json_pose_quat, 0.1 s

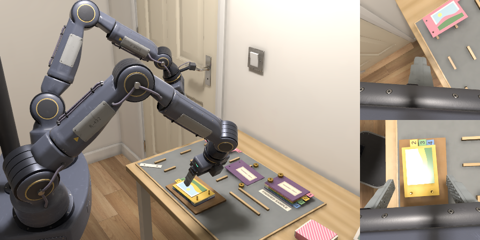R 529 -49 101, -21 45 -87, 91 42 0, 92. L 569 338 193, 41 11 -90, -20 -96 -21, 0. Base. Camera 270 -1051 805, 17 88 -44, 98 -20 -2
{"right": {"position": [0.529, -0.049, 0.101], "rotation": [0.217, -0.519, -0.815, -0.137], "gripper": 0.092}, "left": {"position": [0.569, 0.338, 0.193], "rotation": [0.085, -0.968, 0.122, -0.203], "gripper": 0.000}, "base": [0.000, 0.000, 0.000]}

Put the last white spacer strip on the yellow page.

{"base": [0.000, 0.000, 0.003]}
